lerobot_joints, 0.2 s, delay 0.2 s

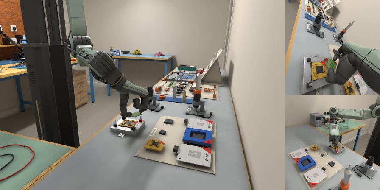R joints 41 10 80 41 -91 -96, 496 -176 61, 8 3 -100, 58 81 7, 20, tips 23 29 129, 23 82 131, 8 54 76, -14 51 67. Torso joints 803. Base. Camera 798 -861 381, -35 89 -30, 93 37 0
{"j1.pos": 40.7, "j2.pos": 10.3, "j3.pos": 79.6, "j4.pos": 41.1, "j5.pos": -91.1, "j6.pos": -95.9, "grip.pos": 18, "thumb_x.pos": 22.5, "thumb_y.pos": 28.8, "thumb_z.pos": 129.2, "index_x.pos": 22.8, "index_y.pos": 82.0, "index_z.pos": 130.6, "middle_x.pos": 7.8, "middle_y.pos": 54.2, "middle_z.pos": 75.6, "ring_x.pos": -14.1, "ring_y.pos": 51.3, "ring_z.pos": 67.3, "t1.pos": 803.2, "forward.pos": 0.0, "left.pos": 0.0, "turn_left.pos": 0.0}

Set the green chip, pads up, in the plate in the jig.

{"j1.pos": 39.5, "j2.pos": 18.1, "j3.pos": 68.1, "j4.pos": 36.9, "j5.pos": -106.4, "j6.pos": -119.7, "grip.pos": 4, "thumb_x.pos": 22.4, "thumb_y.pos": 32.5, "thumb_z.pos": 127.3, "index_x.pos": 23.5, "index_y.pos": 76.5, "index_z.pos": 128.6, "middle_x.pos": 7.8, "middle_y.pos": 53.4, "middle_z.pos": 76.2, "ring_x.pos": -13.7, "ring_y.pos": 50.9, "ring_z.pos": 67.5, "t1.pos": 803.2, "forward.pos": 0.0, "left.pos": 0.0, "turn_left.pos": 0.0}
